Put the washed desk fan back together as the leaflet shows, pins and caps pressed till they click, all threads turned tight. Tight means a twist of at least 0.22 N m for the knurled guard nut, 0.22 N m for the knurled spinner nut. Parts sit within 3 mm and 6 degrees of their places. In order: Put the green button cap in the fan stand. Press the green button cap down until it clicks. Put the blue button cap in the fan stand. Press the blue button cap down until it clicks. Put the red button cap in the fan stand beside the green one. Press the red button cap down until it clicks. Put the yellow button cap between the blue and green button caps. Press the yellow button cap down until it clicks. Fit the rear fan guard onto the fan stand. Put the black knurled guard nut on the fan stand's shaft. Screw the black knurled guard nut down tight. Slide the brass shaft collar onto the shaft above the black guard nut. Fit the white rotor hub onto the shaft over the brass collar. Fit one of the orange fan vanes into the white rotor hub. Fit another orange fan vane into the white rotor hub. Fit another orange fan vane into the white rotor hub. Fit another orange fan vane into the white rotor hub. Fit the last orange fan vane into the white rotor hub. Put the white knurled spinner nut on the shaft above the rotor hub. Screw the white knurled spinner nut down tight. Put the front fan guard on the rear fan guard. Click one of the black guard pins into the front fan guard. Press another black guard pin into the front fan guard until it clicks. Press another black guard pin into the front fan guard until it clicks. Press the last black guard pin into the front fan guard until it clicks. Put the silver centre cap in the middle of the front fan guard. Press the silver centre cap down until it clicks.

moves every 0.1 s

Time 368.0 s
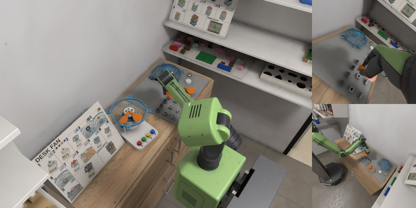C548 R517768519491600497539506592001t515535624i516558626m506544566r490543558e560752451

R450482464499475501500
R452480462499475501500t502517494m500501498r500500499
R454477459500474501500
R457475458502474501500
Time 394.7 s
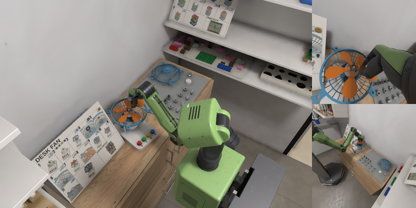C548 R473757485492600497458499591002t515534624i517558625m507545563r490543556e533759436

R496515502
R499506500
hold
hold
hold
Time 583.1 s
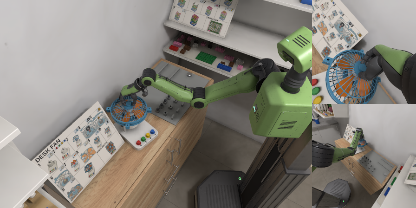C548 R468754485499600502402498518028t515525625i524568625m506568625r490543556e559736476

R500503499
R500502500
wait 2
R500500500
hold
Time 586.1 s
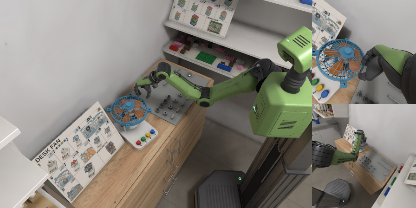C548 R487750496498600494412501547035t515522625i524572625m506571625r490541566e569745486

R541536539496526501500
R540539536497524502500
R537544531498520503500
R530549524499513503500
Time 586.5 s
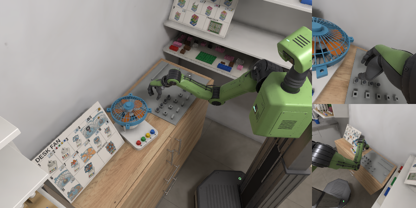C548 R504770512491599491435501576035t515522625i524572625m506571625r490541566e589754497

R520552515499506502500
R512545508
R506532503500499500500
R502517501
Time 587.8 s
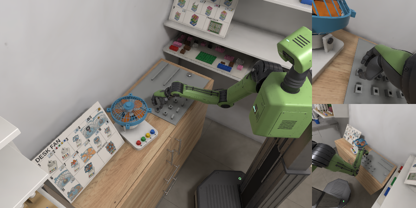C548 R508793514490599491433500574027t515527624i524570625m506568625r490540566e602759497

R500514499500498500500t500501500i500499500m500499500r500501500
R500513500t500498500i500499500r500500501
R500510500500499500500
R500506500r500500501
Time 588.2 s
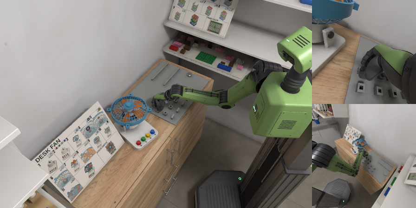C548 R508798514490599490431500573026t515526624i524568625m506567625r490540566e603760496

hold
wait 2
Rt500504500i500496500m500495500
hold
Ri500496500m500495500
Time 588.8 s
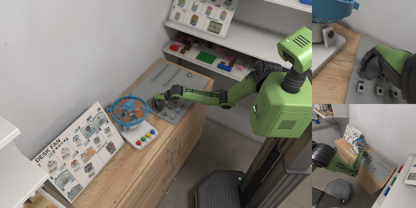C548 R508798514490599490431500573021t515529624i524565625m506564625r490540566e603760496

Rt500503500i500496500m500495500
Rt500503500i500496500m500495500
Ri500496500m500495500
Rt500503500i500496500m500495500
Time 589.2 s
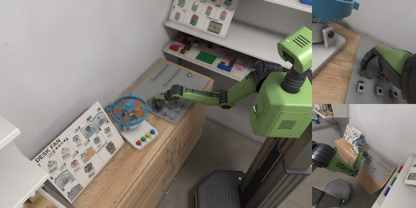C548 R508798514490599490431500573014t515532624i524561625m506559625r490540566e603760496

Rt500503500i500496500m500495500
Rt500499500i500496500m500500499
Ri500496500m500501499
Ri500495500
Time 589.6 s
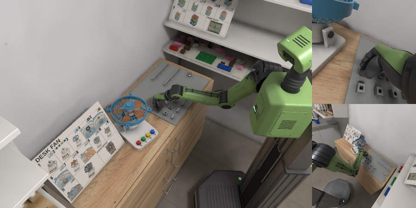C548 R508798514490599490431500573011t515531624i524556625m506557625r490540566e603760496

Rt500504499i500499499m500498499
Rt500511497i499497498m500495498r500500498
Rr500500497
R500496500t501511497i499495498m499495498r500500497
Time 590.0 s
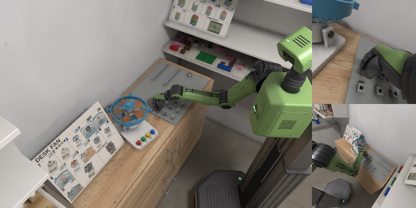C548 R508798514490599490431500573008t515533624i524556625m507557625r490540565e603760496

R500489500500501500500t501512497i499494498m499493498r500500497
R499479500500502500500t501513496i498493498m499493497r500500497
R500471500500503500500m500492497r500500497
R500459500500505500500m500492496r500500497
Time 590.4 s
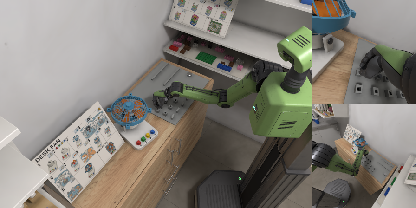C548 R507792514490599491433500574007t515534624i523555625m506556625r490540561e602759497

R500447499500506500500r500501497
R499438499500506500500t501514496i499493497
R500434499500506499500t501516495i499492497m500491496r500501498
R500436500500506499500t501518494i498491496m500490495r500501498
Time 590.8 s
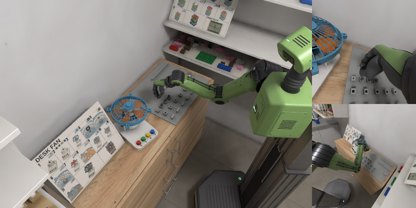C548 R507766514489599492440500580007t515534624i524555625m506556625r490541558e593754500

R500441500500504500500t501519493m499489494
R500452500500503500500r500501499
R500467500t501512496i499495498m499492496
R500481500
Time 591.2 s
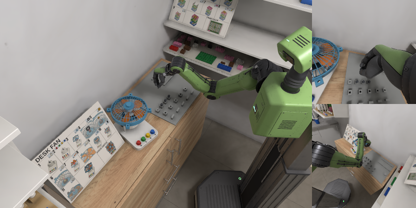C548 R508746514488599492444500583006t515534624i523555625m505556625r490542556e582747502

Ri499494498
hold
hold
hold
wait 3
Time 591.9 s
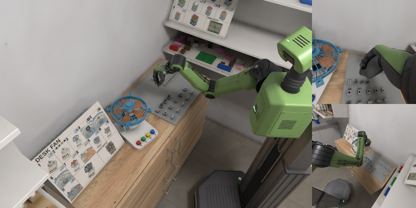C548 R508743514489599492444500583007t516534624i523555625m506556625r490543556e581746502

B500500503
B500500512
Rt499512496 B500500525
R499500499 B500500538
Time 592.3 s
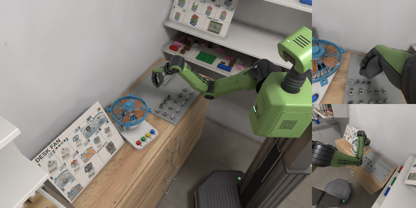C548 R505743510489599492441500581007t516534624i523555625m506556625r490543556e578746500

R499500498 B500500550
B500500560
R500500499 B500500568
R500500499500500500500 B500500573
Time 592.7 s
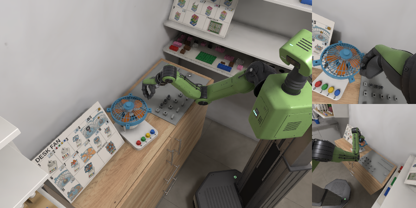C548 R492744485490599490429500570007t515534624i523555625m506556625r490543556e566746489

B500500576
B500500578
B500500577
B500500574
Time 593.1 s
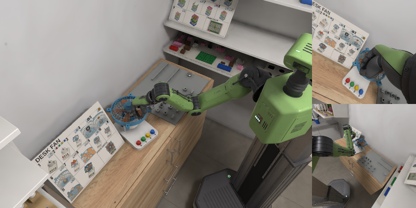C548 R482744455493599488416501554007t515534624i523555625m506556625r490543556e553746470

B500500568
Ri499495498m500491495 B500500561
B500500551
B500500540
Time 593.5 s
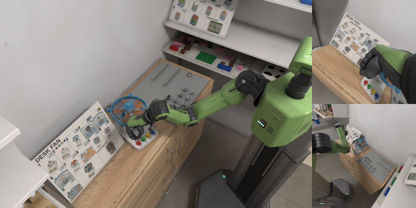C548 R478744421495599487407500536007t515534624i524555625m506556625r490543556e545746454

R500500501 B500500527
B500500514
R500500501
hold
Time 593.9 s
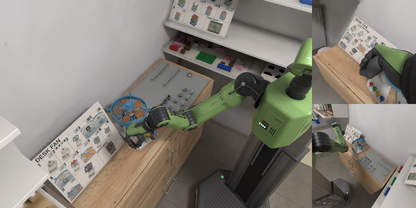C548 R479744412496599487405500531007t515534624i524555625m506556625r490543556e543746449

hold
hold
R499500500
R495501504500502500500
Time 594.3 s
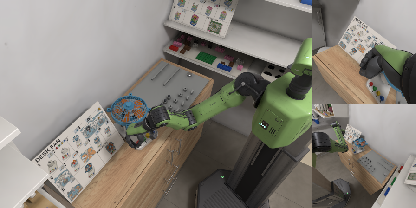C548 R478744413496599487405500531007t515534624i524555625m506556625r490543556e543746449

R489502510501505499500
R478503520501509499500
R469504529501513499500
R464505539501517499500
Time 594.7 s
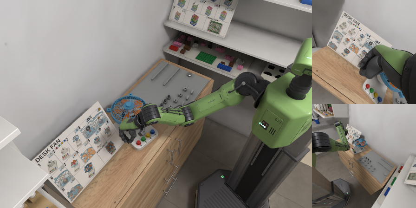C548 R470745420496599489410501543007t515534624i524555625m506556625r490543556e540742452

R463504546501518500500t500515495m499489494
R465503550501519500500t501517494i499494498
R467502553501519501500t501519493i499493497m499487493
R471501555501519501500
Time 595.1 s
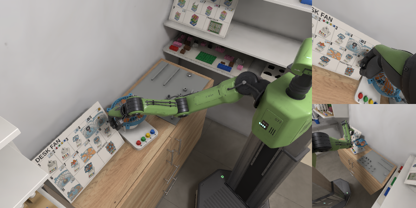C548 R453747444494599491427501568006t515534624i524555625m506556625r490543556e534734460

R475500557500519501500
R480500558500519501500i498494498
R483500560500519502500
R485502559500517502500
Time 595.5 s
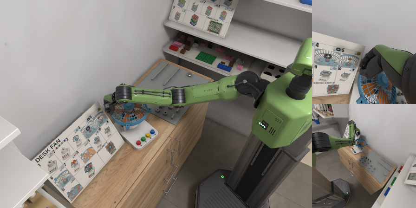C548 R445747465491599493445501584006t515534624i524555625m506556625r490543556e530726467

R486506557500515502500
R486513544500509502500
R488519529
R493519514
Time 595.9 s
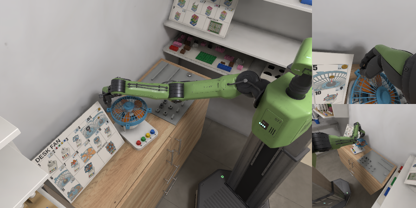C548 R439753485488599494458501591006t515534624i524555625m506556625r490543556e529720472

R498516504
R500509499t500515495i499495498m499488493
Rt500511497i499496499m499489494
R500500499500500500500
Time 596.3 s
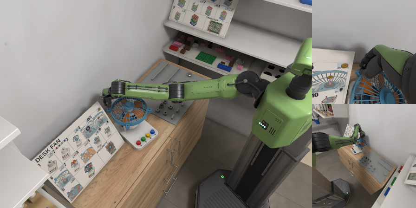C548 R438756485488599494457500590006t515534624i524555625m505556625r490543556e529721471

hold
Rt500513496m501490495
R500501500501498499500
R500503500501496498500
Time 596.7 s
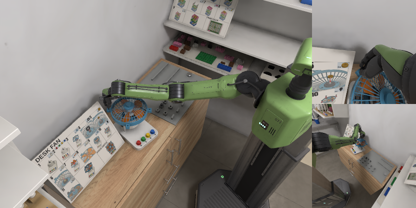C548 R438757485489599494456500590007t515534624i524555625m507556625r490543556e529721471

R500504500501497498500
R500504499
R500505500
R500505500
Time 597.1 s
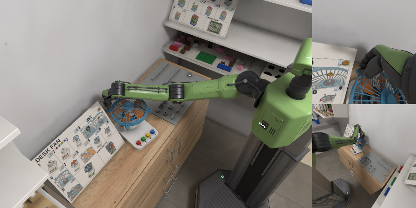C548 R438759485490599494454500589007t515534624i524555625m507556625r490543556e529721471

R500505500
R500505499i499496498
Rm499489493
R500503499t500516495i499495498m499488493
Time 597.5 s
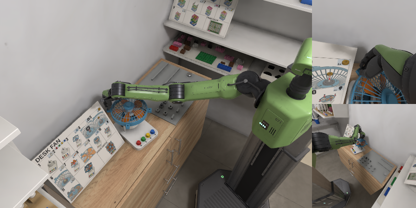C548 R438759485490599494454500589007t515534624i524555625m507557625r490543556e529721471

Rt501518494m498487493
Rt501519493i498494498m498486493
Rt501520492i498493497m499485492
R500505500500499500500t501521492i498492497
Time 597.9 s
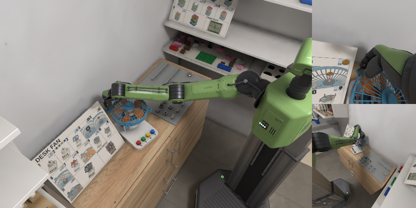C548 R439760485490599494454500589006t515535624i524555625m507557625r490543556e529721471

R500507500i498491496m500484491
R499509499m497484491
R499509499
R500512499t503522491i498494498
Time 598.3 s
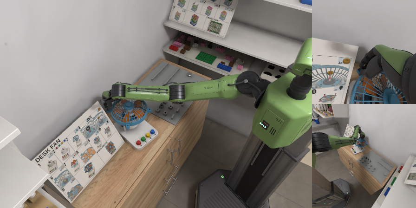C548 R438761485489599495453500588005t515535623i524554624m504557624r490543556e529722471

R501514500
R501515500500499499500
R501517500t500518493i498491496m502484491
Rt500519492i497489495m502489495
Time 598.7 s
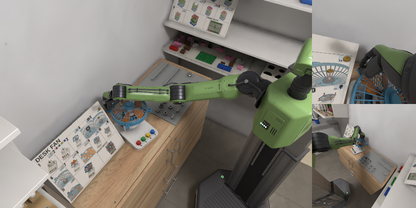C548 R439762485489599495452499588002t518538622i524555625m502555623r490543556e530723471

hold
R500511501
Rt496516494i496486495m502494499
hold
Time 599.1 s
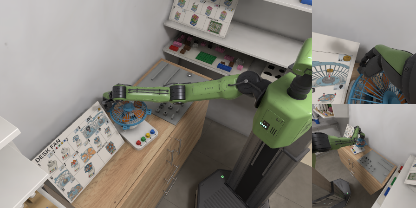C548 R439763485489599495452499588000t525540622i525558626m505550620r490543556e530723471

Rt492517494i496485494m501497501
R500509499t494510497i498491497m500499501
R499506499t498502499i500499499m500501500
R499503498t499500499i500501500m500502500
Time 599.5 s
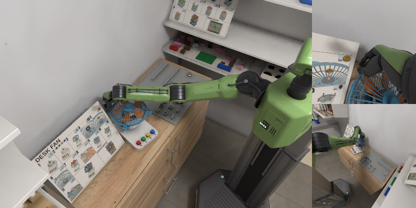C548 R439763485489599495452499588001t526538623i526559626m505549620r490543556e530723471

R499499498t499498499i499503499m500504500
R499497498t498497500i499503500m500505501
R498495499t496494500i499507499m500509502r500499502
R498492499t493492502m500514505r500499505
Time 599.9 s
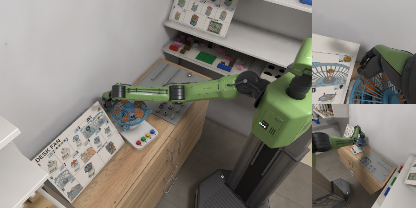C548 R438762485490599495452500588009t524535622i525563626m505553620r490542556e530722471

R499490500500500501500t493494502i499504500m501516505r500499505
R500491502501499500500t494497501i499500500m501509503r500499506
R498492504502495498500t496499501m501502501r500499505
R495494506502491496500r500499504
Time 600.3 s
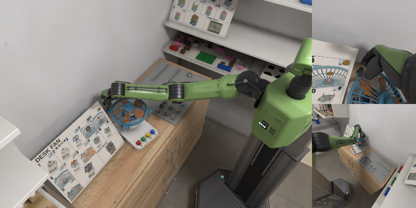C548 R438759486491599496450499587023t516529624i524566625m506567625r490541564e529721471

R493497508503489495500
R493499507503488495500
R494501504503489495500
R496503502502491497500t500502499
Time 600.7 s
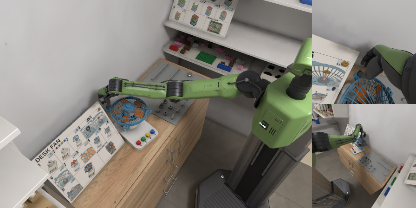C548 R435758488499600499436500577026t515525625i524566625m506566625r490540566e526716469

R498506501502495499500
R499508501t500504499
R500509501t500505499
R500511501500500499500t500506499
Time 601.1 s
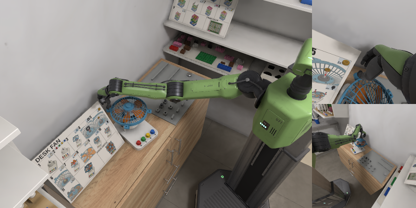C548 R435759488500600500433500574027t514524624i524566625m506566625r490540566e526716469

R499514502t500507499
R498511502t501508499
R499508502t501511499
R500509502t502512499
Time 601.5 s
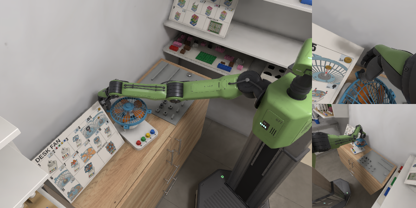C548 R435761488500600500432500574029t514522625i524566625m506566625r490540566e526716468

Rt502513498
Rt502513498
Rt503514498
Rt503515498
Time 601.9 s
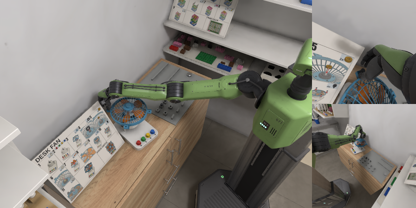C548 R435762488501600500432500574027t514524625i524566625m506566625r490540566e526716468

Rt503515497
R498505504t503516497
R498501504t503516497
R498496504t503517496
R498492504
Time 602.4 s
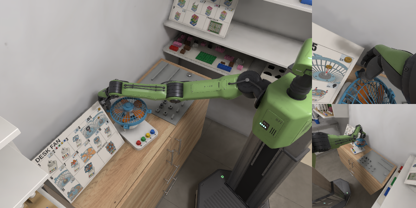C548 R435761488501600500433501574025t515526625i524566625m506566625r490540566e526716469

R498491505t503516496
R498495503500500501500t499496501
R498499501500499501500t498489503
R498502500t498488503
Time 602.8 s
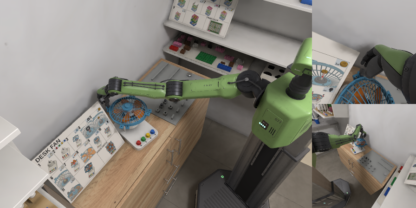C548 R434759490500600500432500574016t516535623i524566625m506566625r490540566e526715469

R499505500500499500500
R500506500
R500506500
R500506500500499500500
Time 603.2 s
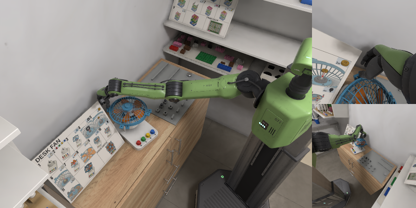C548 R434761490500600500432500573023t515528625i524566625m506566625r490540566e526715469

R500506500
R500506500
R501505501
hold
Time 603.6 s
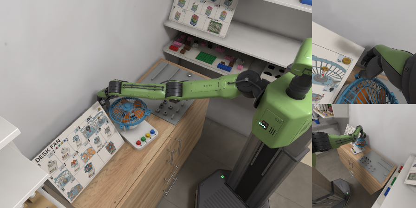C548 R434763490500600500431500572023t515528625i524566625m506566625r490540566e526716468

hold
R500500500
hold
hold
R501495500500501500500
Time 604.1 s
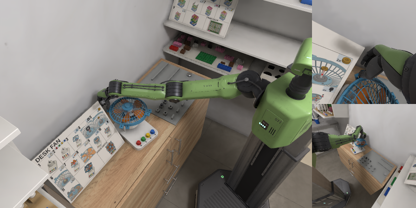C548 R434763490500600500431500573023t515528625i524566625m506566625r490540566e526716468

R502490500500502500500
R502488500500502500500
R501489500500502500500
R502493499500502500500
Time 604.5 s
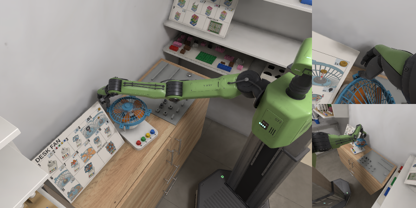C548 R435759490500600500433500575023t515528625i524566625m506566625r490540566e526715469

R503498497500502500500
R502502497
R501504498
R500505500
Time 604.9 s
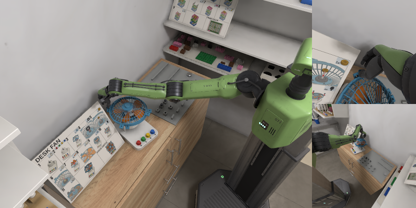C548 R435760489500600500434500576023t515528625i524566625m506566625r490540566e526716469

R500506500
R500505500
R500506500
R500506500500499500500
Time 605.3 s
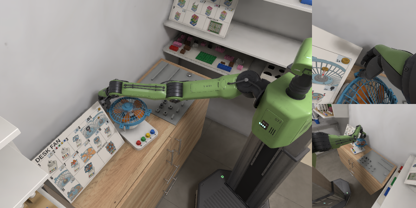C548 R435762489500600500434500575023t515528625i524566625m506566625r490540566e526717469

R500506499
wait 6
R500499500
hold
hold
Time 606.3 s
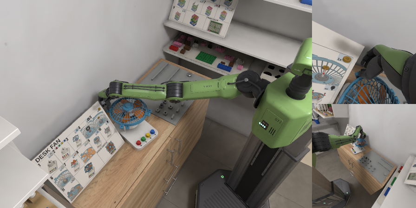C548 R435763489500600500434500575023t515528625i524566625m506566625r490540566e526717469

hold
R500501500
R500503500
R501503499
hold
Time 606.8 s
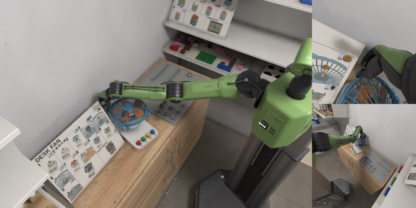C548 R435764489500600500434500575023t515528625i524566625m506566625r490540566e526717469

hold
R500500500
hold
R500502500
R500503500
hold
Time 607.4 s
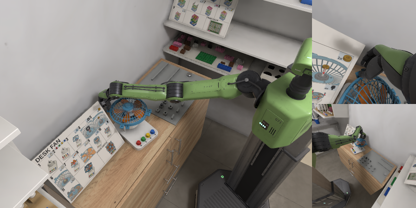C548 R435764489500600500434500575023t515528625i524566625m506566625r490540566e526717469

hold
R500505500500499500500
R500507500
hold
R500507500
